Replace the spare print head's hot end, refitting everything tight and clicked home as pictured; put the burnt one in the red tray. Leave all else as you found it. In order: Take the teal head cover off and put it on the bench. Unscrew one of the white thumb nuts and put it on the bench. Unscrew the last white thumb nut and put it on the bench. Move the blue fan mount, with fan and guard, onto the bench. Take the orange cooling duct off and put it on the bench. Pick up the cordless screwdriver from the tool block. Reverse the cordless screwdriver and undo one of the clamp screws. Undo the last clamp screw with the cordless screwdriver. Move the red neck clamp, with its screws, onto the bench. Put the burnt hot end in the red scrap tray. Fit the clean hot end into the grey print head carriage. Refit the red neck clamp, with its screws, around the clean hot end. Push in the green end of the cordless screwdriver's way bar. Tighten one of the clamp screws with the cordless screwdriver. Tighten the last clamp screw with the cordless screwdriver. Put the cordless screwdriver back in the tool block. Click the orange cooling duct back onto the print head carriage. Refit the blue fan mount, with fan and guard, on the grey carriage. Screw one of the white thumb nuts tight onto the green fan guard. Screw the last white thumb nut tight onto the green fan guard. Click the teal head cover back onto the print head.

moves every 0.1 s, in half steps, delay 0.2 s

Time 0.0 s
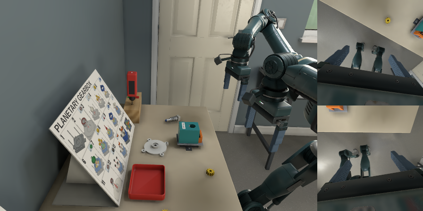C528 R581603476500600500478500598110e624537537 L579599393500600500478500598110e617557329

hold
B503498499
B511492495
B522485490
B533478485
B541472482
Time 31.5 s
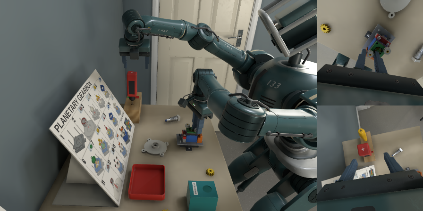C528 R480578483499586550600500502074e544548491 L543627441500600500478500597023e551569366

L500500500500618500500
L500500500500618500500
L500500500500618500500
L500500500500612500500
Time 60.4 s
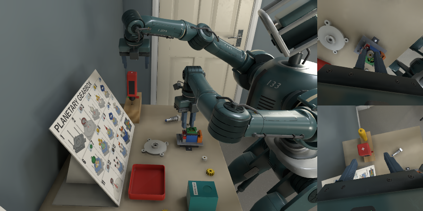C528 R480578483499586550600500502074e544548491 L535627449500600501594500534022e547575374

L500500500498384501500
L500500500498382501500
L500500500500382500494e503484500
L499500498500380500500
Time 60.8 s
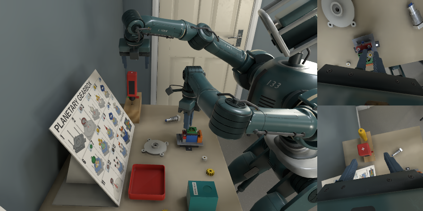C528 R480578483499586550600500502074e544548491 L535627449500600500540500592018e547573375

L499500498500382500500
L499500498500382500500e504480502
L499500498500382500500
L499500498498382501500
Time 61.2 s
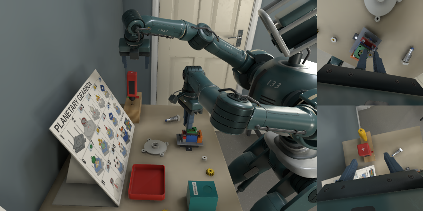C528 R480578483499586550600500502074e544548491 L535627449500600500454500589018e548570375

L499500498498382501500
L500500497498382501500
L500500497498382501500e507476502
L500500497498382501500
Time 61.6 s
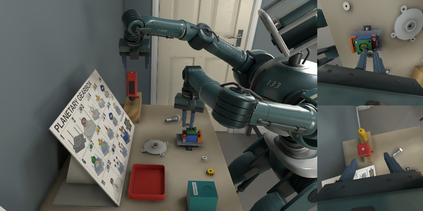C528 R480578483499586550600500502074e544548491 L535627449500600500402500519018e548566375

L500500497498382501500
L500498497498382501500
L500498497498382501500
L500498497498384501500e509470508
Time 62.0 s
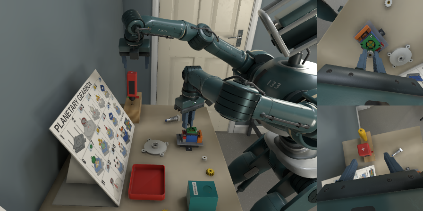C528 R480578483499586550600500502074e544549491 L535627449500600500424501435018e550561376

L500498497498382501500
L502498499500382500500
L502498499500382500500
L502498499500382500500e513466515
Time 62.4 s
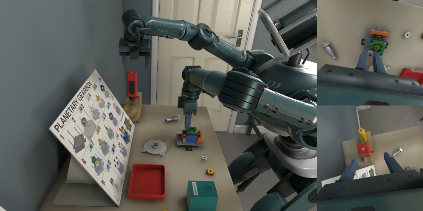C528 R480578483499586550600500502074e544548491 L535627449500600500503500400018e551556377

L502498499500382500500
L500498500500384500500
L500498500500392500500
L500498500500432500500
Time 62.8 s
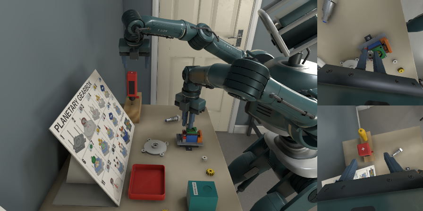C528 R480578483499586550600500502074e544548491 L535627449500600500580500440018e554549380

hold
hold
hold
hold
